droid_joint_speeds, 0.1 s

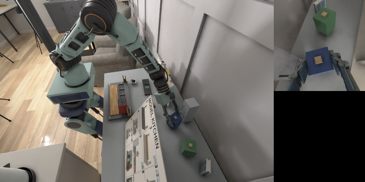R joints 39 48 26 110 -102 42 -49, 544 -292 82, 27 -55 -79, -90 -44 0, 55. Torso joints 399. Base. Camera 314 -602 698, 7 68 -73, 99 -16 -5

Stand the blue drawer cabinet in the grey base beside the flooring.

[-0.12, -0.36, 0.14, 0.14, 0.76, 0.35, 0.00, 0.67, -0.001, 0.000, 0.000, 0.00]
